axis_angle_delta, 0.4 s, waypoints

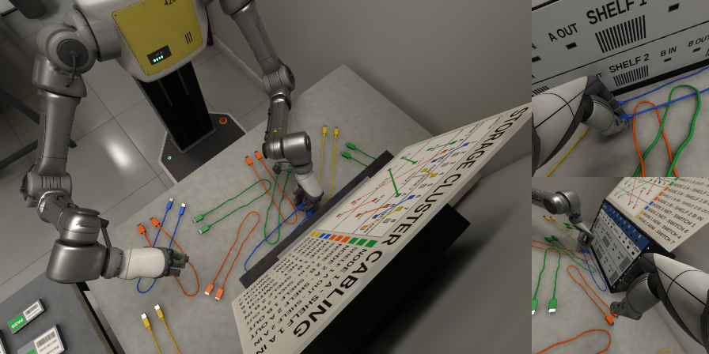R 620 -354 192, 14 22 -97, 66 71 25, 14, tips 15 29 134, 16 72 136, 7 47 80, -11 43 72. L 696 41 17, 2 -30 -95, -99 -10 1, 0, tips 17 -40 135, 17 -66 138, 7 -47 80, -11 -43 71. Base. Camera 830 -220 941, -29 24 -93, 65 76 -1

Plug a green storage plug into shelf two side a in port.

right position: 0.0 0.0 0.0; rotation: -0.97 0.23 0.03 0.1; thumb: 0.0 0.0 0.0; index: 0.0 0.0 0.0; middle: 0.0 0.0 0.0; ring: 0.0 0.0 0.0
left position: -0.2 0.0 1.2; rotation: 0.07 0.99 -0.09 0.6; thumb: 0.3 -2.6 -1.1; index: 0.6 3.0 -1.3; middle: 0.0 0.0 -0.5; ring: 0.0 0.0 -0.4
base: 0.0 0.0 0.0
